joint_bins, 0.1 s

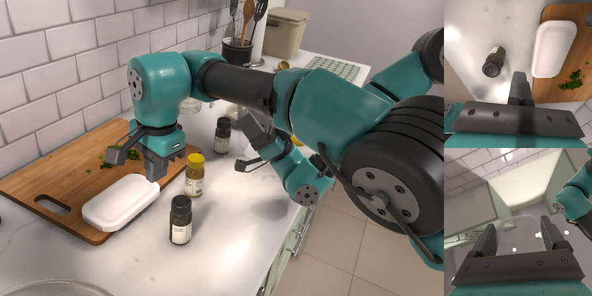R joints -16 46 114 -12 -107 -19, 693 -88 211, 69 18 70, -26 97 1, 77. L joints -16 49 59 -19 77 102, 765 148 152, 3 -1 -100, 99 -16 3, 0. Camera 415 563 566, 39 -74 -54, -85 -51 10

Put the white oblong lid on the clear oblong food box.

128 128 128 128 128 128 186 128 132 124 128 129 131 98
